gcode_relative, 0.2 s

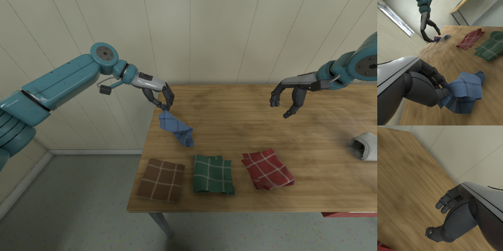R 563 -300 953, 0 0 -100, 99 17 0, 44, tips 15 17 124, 21 76 125, 4 77 125. L 612 89 923, 1 -26 -97, -4 96 -26, 0, tips 17 -45 122, 24 -58 125, 5 -58 125. Base. Head 0 45. Camera 212 0 1225, 71 0 -71, 0 -100 0

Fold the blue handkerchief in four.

T1 G91 G1 X0.0 Y0.0 Z0.0 A0.0 B0.0 C0.0 S44.3
T2 G91 G1 X3.8 Y10.7 Z-14.0
